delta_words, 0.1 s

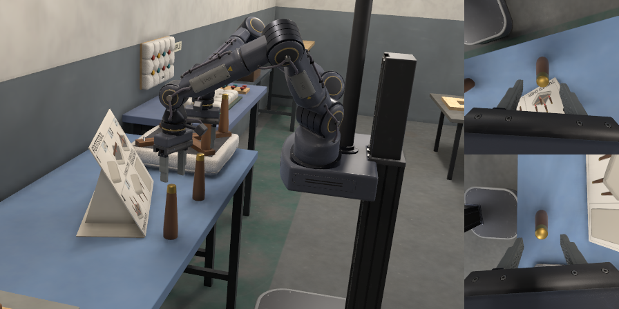R -69 539 1680, 0 100 0, -100 0 5, 62. L -131 541 1398, 1 100 0, -56 1 -83, 62. Base. Camera 734, 2 32 95, 100 -6 0

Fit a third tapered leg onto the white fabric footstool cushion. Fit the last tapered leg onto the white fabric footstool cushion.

R down 14 near 1 L left 2 down 13 near 1 tipaway 0 B500500500
